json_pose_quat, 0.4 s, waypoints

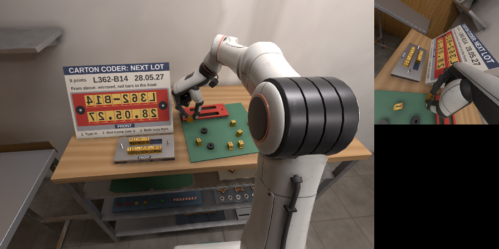R 616 108 99, -3 -7 -100, 32 94 -8, 10, tips 30 35 177, 31 71 175, 9 62 105, -14 57 94, -31 56 87. Base. Camera 24 151 593, 73 -5 -68, -7 -100 0
{"arm": {"position": [0.616, 0.108, 0.099], "rotation": [0.010, -0.164, -0.986, 0.039], "gripper": 0.010, "thumb": [0.030, 0.035, 0.177], "index": [0.031, 0.071, 0.175], "middle": [0.009, 0.062, 0.105], "ring": [-0.014, 0.057, 0.094], "little": [-0.031, 0.056, 0.087]}, "base": [0.000, 0.000, 0.000]}

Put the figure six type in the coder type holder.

{"arm": {"position": [0.593, 0.159, 0.103], "rotation": [0.025, -0.380, -0.923, 0.053], "gripper": 0.000, "thumb": [0.031, 0.046, 0.175], "index": [0.029, 0.061, 0.170], "middle": [0.009, 0.061, 0.106], "little": [-0.031, 0.055, 0.087]}}
